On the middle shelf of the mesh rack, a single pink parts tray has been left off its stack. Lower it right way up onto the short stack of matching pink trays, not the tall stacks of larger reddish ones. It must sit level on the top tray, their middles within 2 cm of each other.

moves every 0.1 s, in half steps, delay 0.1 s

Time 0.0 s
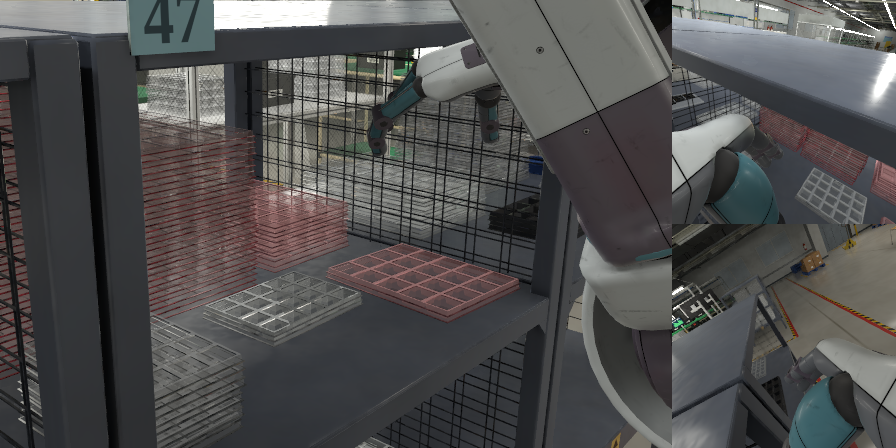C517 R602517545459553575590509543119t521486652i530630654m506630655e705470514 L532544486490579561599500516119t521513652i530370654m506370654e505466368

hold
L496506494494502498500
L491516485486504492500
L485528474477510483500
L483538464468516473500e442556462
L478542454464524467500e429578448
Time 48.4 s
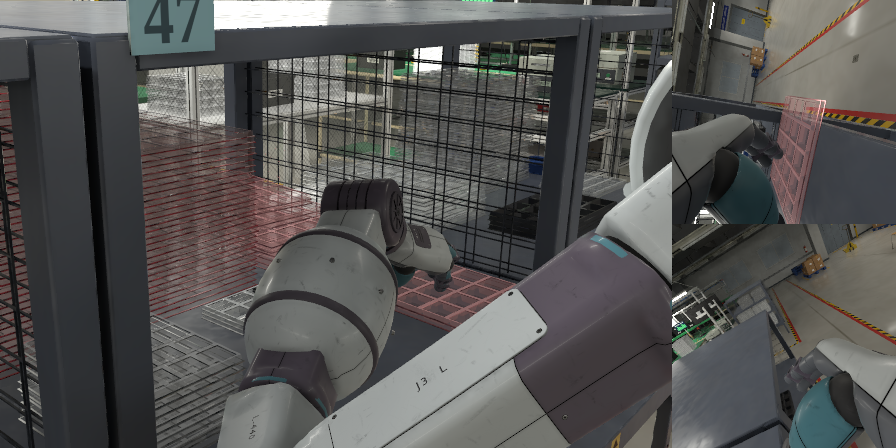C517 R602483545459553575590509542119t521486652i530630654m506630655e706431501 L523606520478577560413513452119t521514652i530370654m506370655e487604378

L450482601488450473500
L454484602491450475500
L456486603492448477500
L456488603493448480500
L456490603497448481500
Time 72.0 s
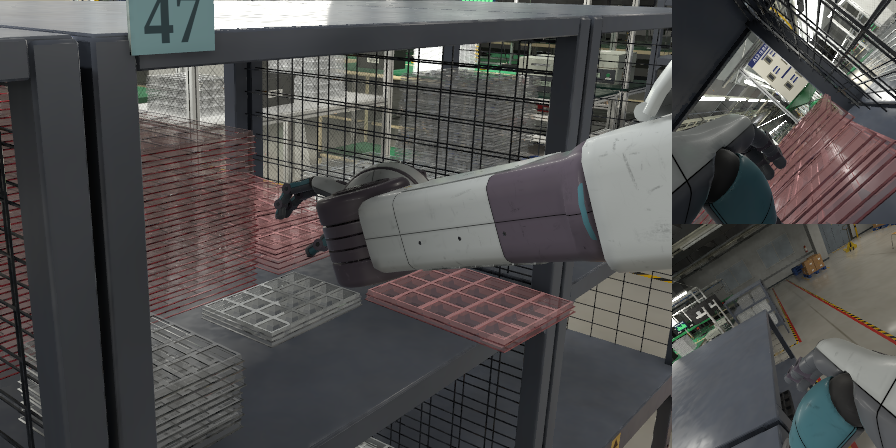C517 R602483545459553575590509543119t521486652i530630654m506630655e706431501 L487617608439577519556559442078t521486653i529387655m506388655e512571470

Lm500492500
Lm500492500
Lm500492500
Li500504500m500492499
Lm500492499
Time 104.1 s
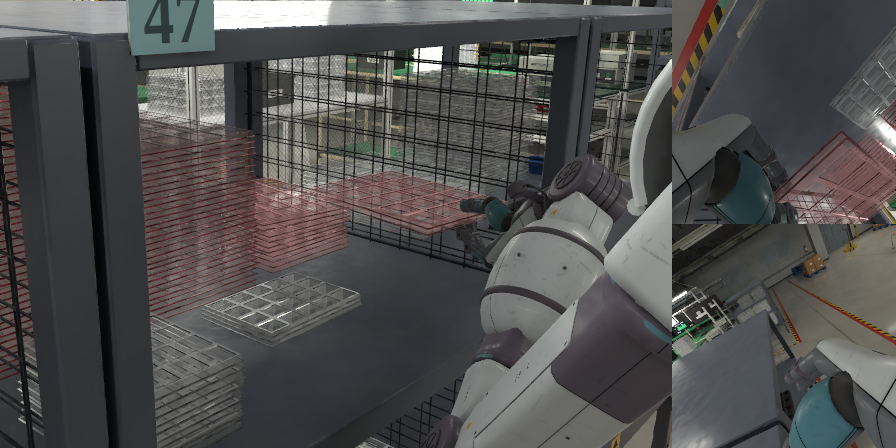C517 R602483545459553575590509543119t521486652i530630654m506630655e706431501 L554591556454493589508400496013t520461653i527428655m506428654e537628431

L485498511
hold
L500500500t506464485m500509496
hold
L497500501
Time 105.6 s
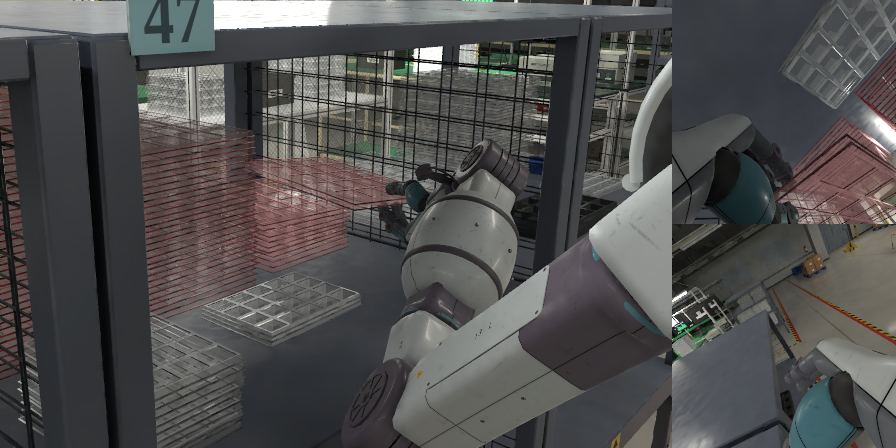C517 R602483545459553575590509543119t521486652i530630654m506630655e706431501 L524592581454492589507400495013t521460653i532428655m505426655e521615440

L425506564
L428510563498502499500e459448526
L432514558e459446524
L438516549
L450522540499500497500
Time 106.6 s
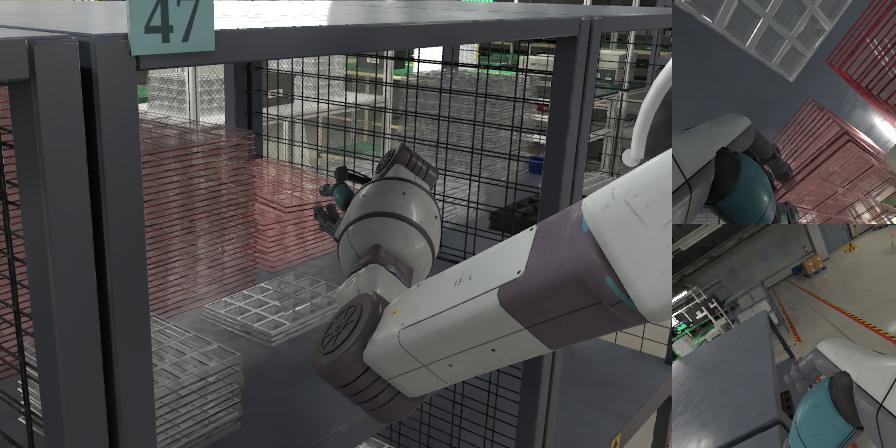C517 R602483545459553575590509543119t521486652i530630654m506630655e706431501 L498601603454494589505400496013t522460653i533428655m505426655e514601449

L499506502
hold
L500500500
hold
hold
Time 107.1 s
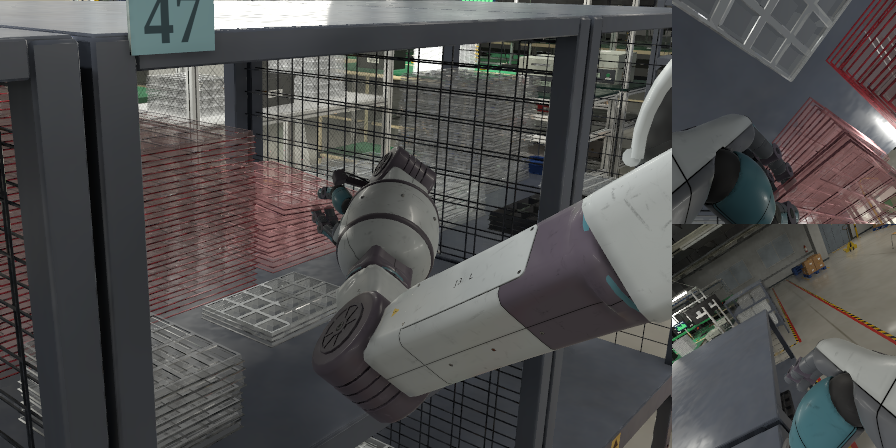C517 R602483545459553575590509543119t521486652i530630654m506630655e706431501 L498601603454494589505400496013t522460653i533428655m505426655e514601449

hold
L502500501499502497500
L502500501499504493500
L499500502498506488500
L499502502499506487500e481484498
L499504502498506488500t506464486i495525489e476480496
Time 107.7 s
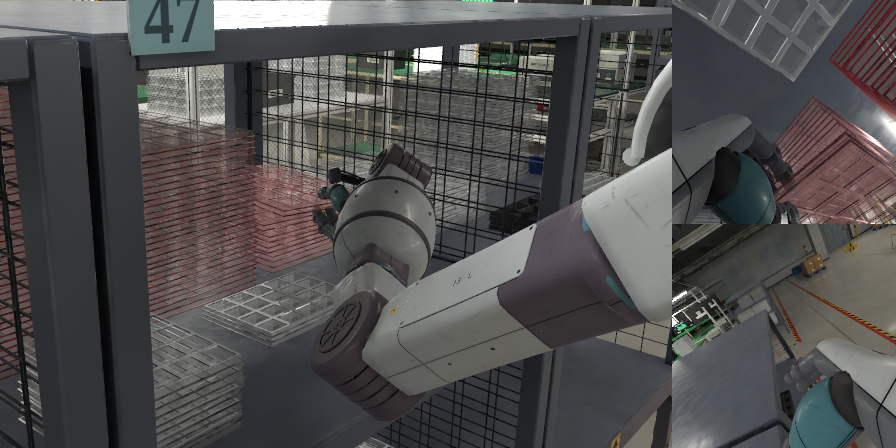C517 R602483545459553575590509543119t521486652i530630654m506630655e706431501 L498602604457498590498400497013t522460653i533428655m505426655e512599449

L499506502499504493500e477482497
L500508500500504496500
L498508499i505524490
hold
hold
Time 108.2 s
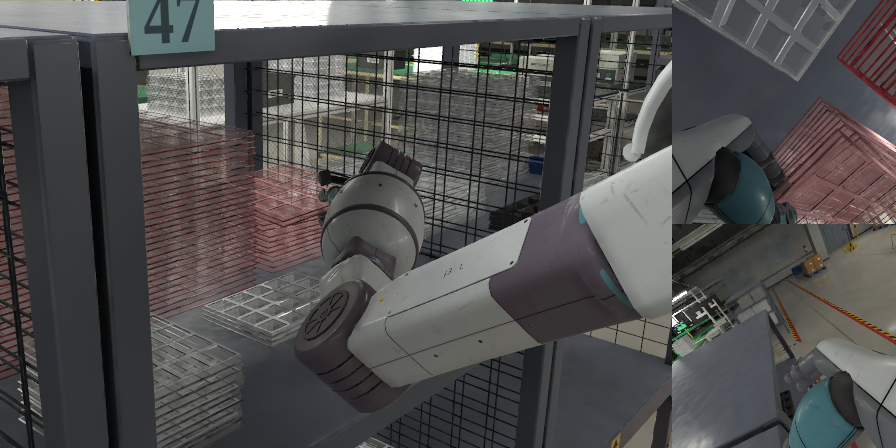C517 R602483545459553575590509543119t521486652i530630654m506630655e706431501 L498604604459500591494400497013t520460653i527427655m505427654e509597448

hold
L500502500498500499500
L500502500497498501500
L500504500495498502500
L500506500494498504500
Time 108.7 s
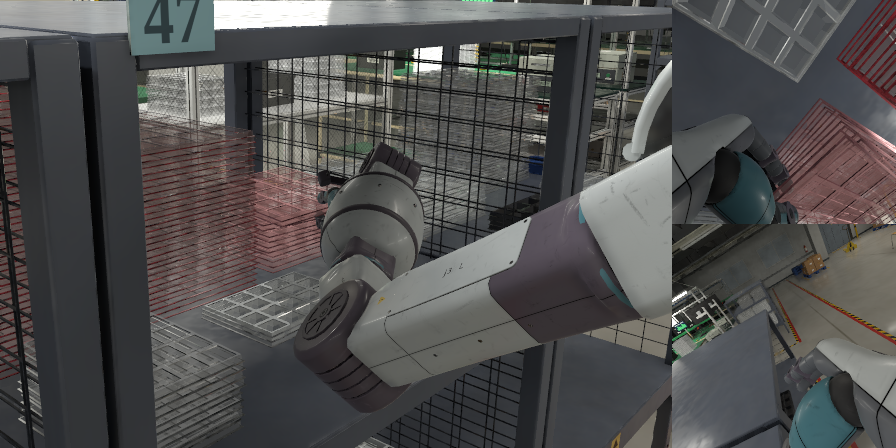C517 R602483545459553575590509543119t521486652i530630654m506630655e706431501 L498604604459502591495400499013t521460653i528427655m505427654e509597449

L498506499494498504500t507465486i501525489m501510495
L499506497495498502500
L498504499497500501500
L498504499
L498502499
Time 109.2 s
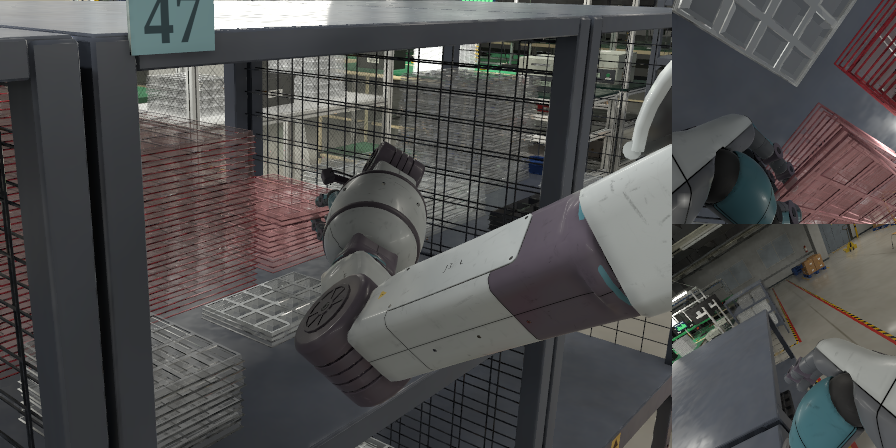C517 R602483545459553575590509543119t521486652i530630654m506630655e706431501 L498606604458503591497400503013t525461653i536429655m506427654e509596449

hold
Lt501464485i493525488
Lt501472490i493521491m501508497
Lt501491498i499507498m500503499
Lt502501500i504500500m500500499
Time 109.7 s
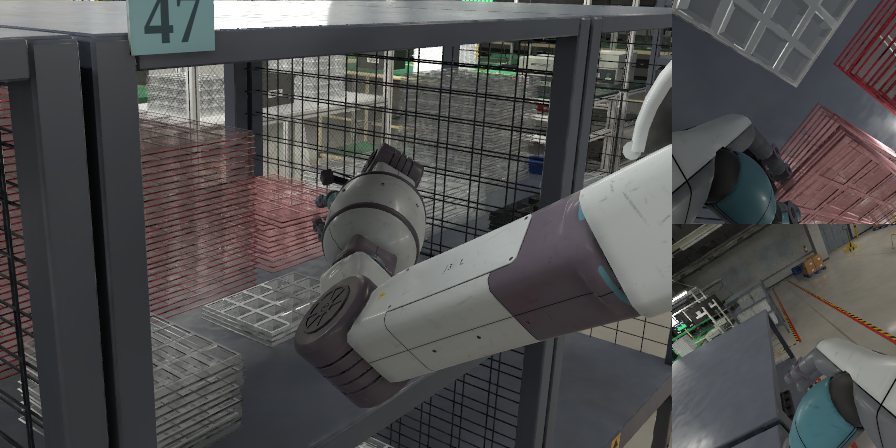C517 R602483545459553575590509543119t521486652i530630654m506630655e706431501 L498606604458504591497400503013t523461653i531428655m506427654e509596449

Lt502501500m500499500
Lt501500500i501499500
Lt501500500i502500500m500499500
Lt500502500i502498500m500497500
Lt499505500i500492499m500493500
Lt497508499i497487498m500491500
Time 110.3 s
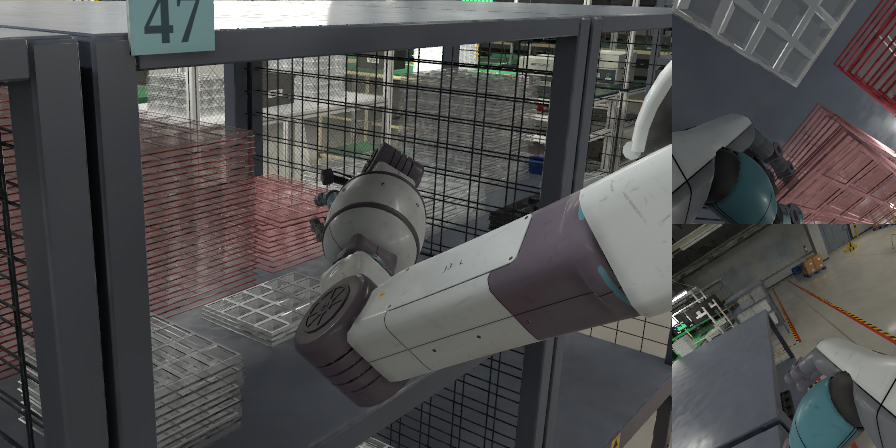C517 R602483545459553575590509543119t521486652i530630654m506630655e706431501 L498606604458504591497400503020t525464654i537425656m506424654e509596449

Lt497504499i495491499m500494500
Lt497500500i495497500
hold
Lt499498500
Li499501500
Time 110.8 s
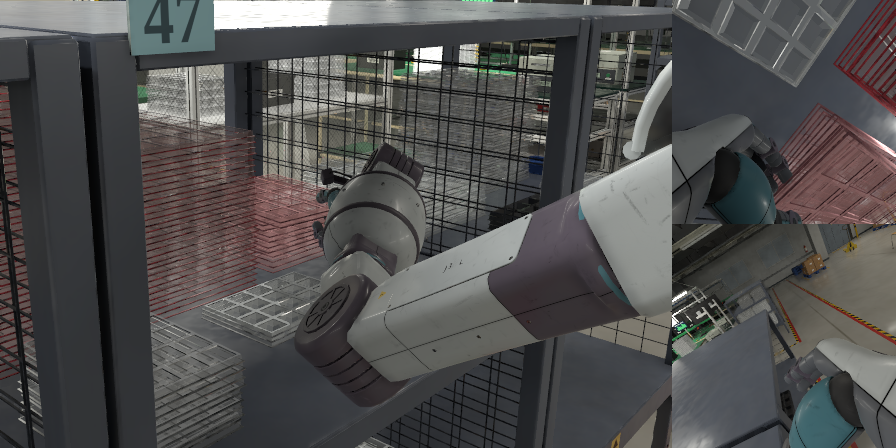C517 R602483545459553575590509543119t521486652i530630654m506630655e706431501 L498606604458504591497400503031t522468653i530416655m506416655e509596449

L501500498
L508500492
L515500485
L522500479
L526500474500498500500
L523496471503494503500
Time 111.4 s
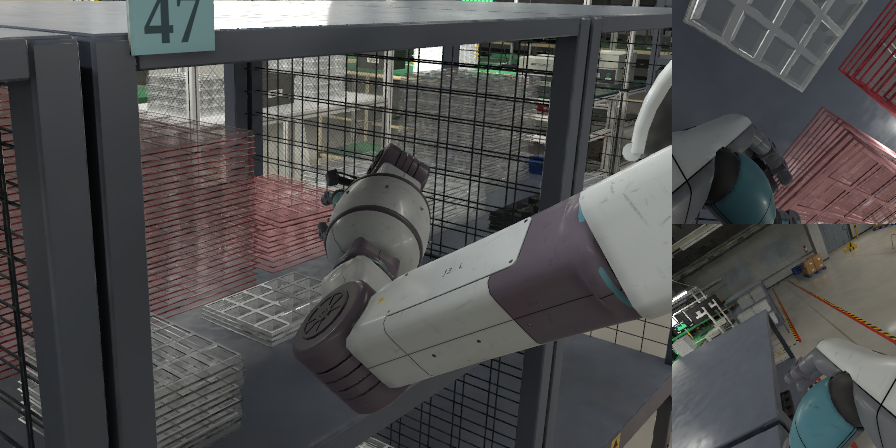C517 R602483545459553575590509543119t521486652i530630654m506630655e706431501 L502606600458504591497400503031t522468653i530417655m506416655e508598447

L517488470506490507500
L505478474508488508500
L494474478507490505500
L487474484
L485478489502498501500
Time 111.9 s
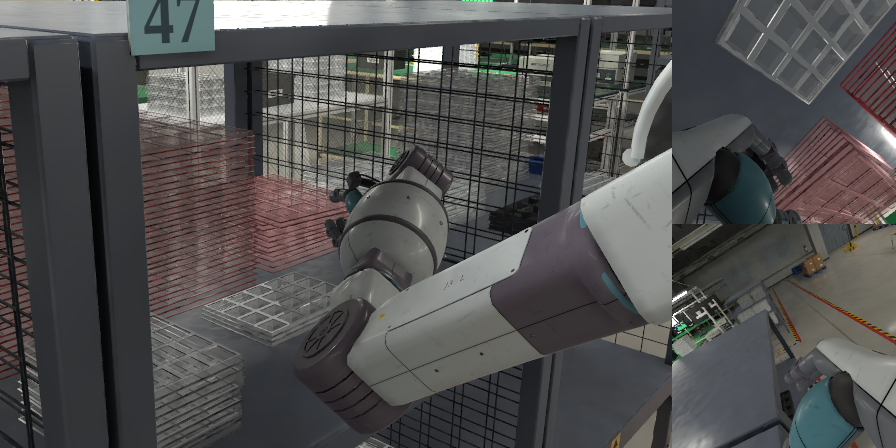C517 R602483545459553575590509543119t521486652i530630654m506630655e706431501 L503600592451498587502400498031t522468653i530417655m506416655e508601443

L487486501
L488496508
L488500512
L487500514
L486500518
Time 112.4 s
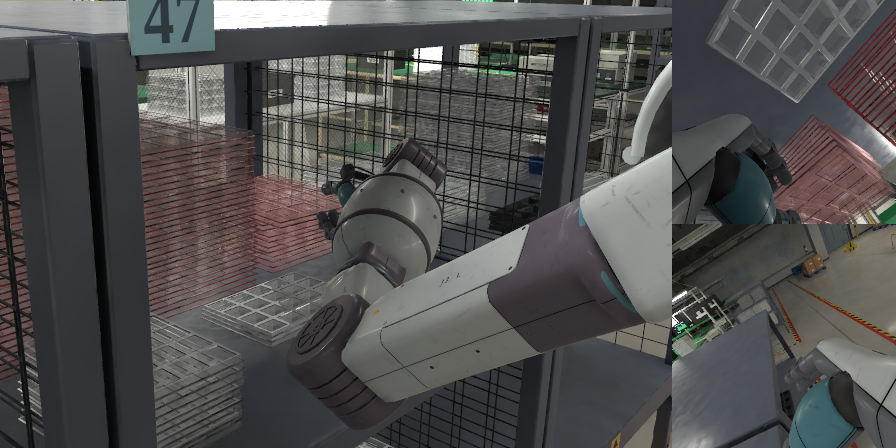C517 R602483545459553575590509543119t521486652i530630654m506630655e706431501 L499598594451497587502400498031t522468653i530417655m506416655e507599444

L483500519
L481500520e505494513
L481500520
L481500520
L482498521
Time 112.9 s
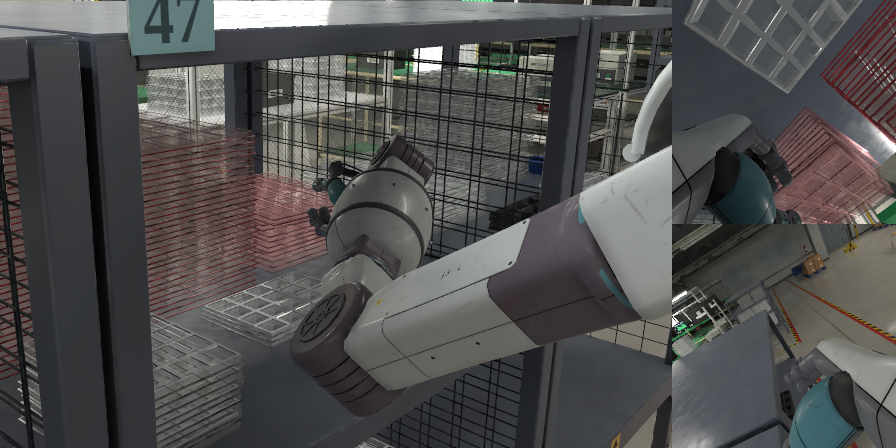C517 R602483545459553575590509543119t521486652i530630654m506630655e706431501 L494598600451497587502400498031t522468653i530417655m506416655e508596448

L486500518
L488500512
L492500508
L496500505
hold
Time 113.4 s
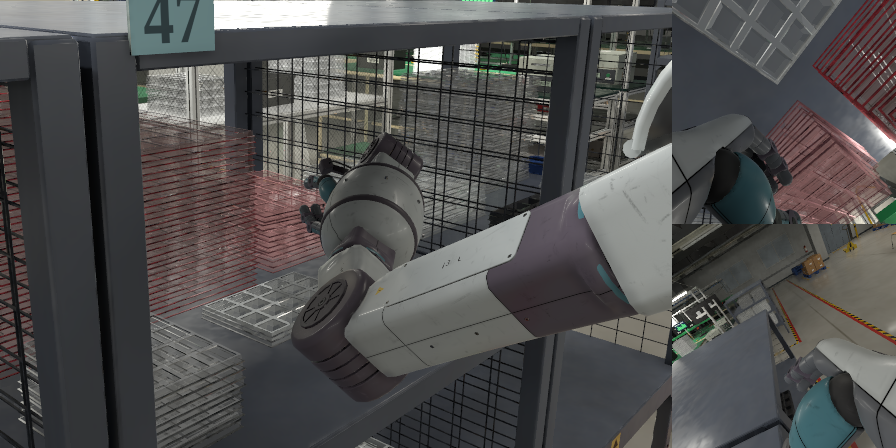C517 R602483545459553575590509543119t521486652i530630654m506630655e706431501 L492598603451497587502400498031t522468653i530417655m506416655e508594450

hold
hold
L514498487t500504500i500496500m500496500
L531496472t500507500i500493500m500493500
L549494458t500510500i500490500m500490500
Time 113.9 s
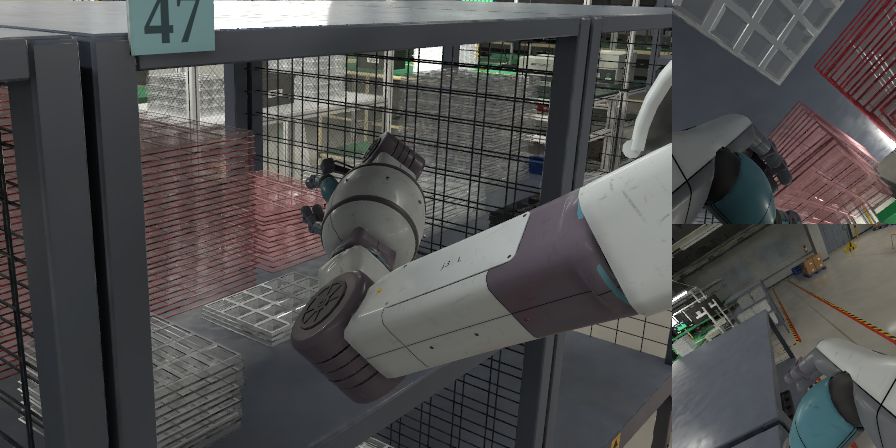C517 R602483545459553575590509543119t521486652i530630654m506630655e706431501 L495598600451497587502400498038t521471653i530413655m506413655e507596448

L559488449t500511500i500489500m500489500
L565484445t500511500i500489500m500489500
L561480448t500510500i500490500m500491500e507524479
L556478455i500494500
L547480461
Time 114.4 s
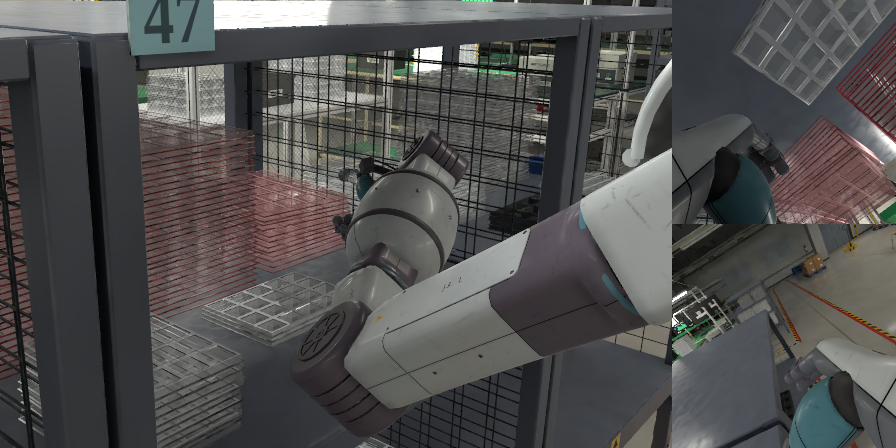C517 R602483545459553575590509543119t521486652i530630654m506630655e706431501 L512593585451497587502400498069t521486653i530397655m506398655e508602442

L534484471
L524488480
L513494490
hold
hold
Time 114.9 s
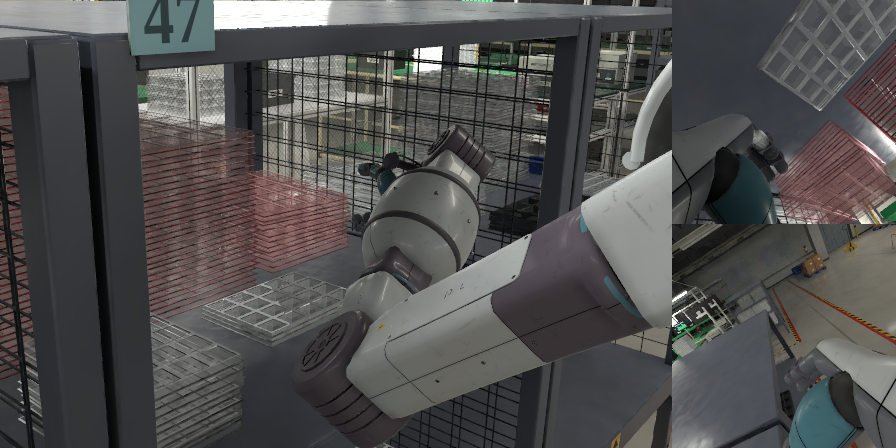C517 R602483545459553575590509543119t521486652i530630654m506630655e706431501 L516591582451497587502400498070t521487653i530397655m506397655e508603441

hold
hold
hold
hold
hold
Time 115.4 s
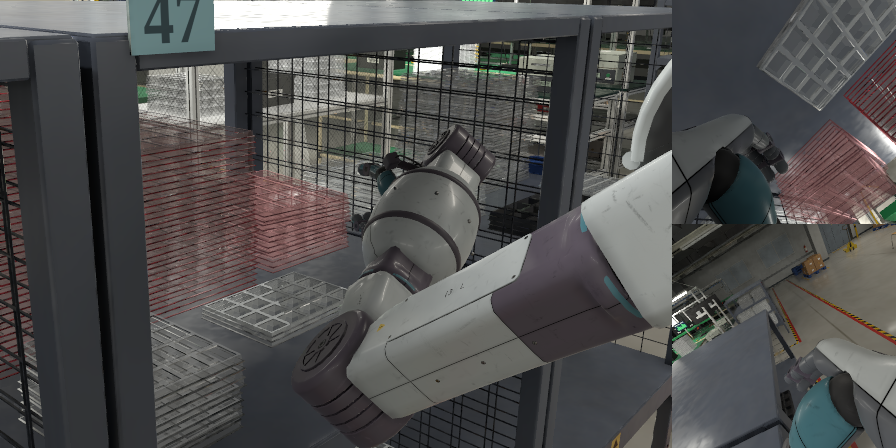C517 R602483545459553575590509543119t521486652i530630654m506630655e706431501 L516591582451497587502400498070t521487653i530397655m506397655e508603441

hold
hold
hold
hold
hold
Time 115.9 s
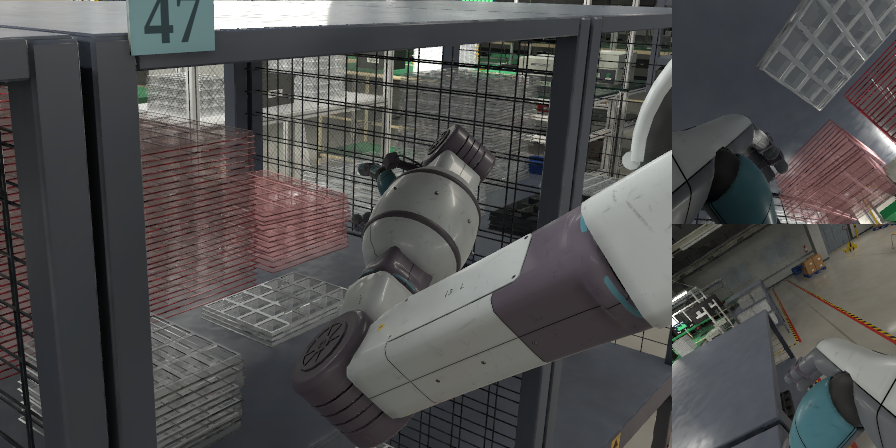C517 R602483545459553575590509543119t521486652i530630654m506630655e706431501 L516591582451497587502400498070t521487653i530397655m506397655e508603441

done
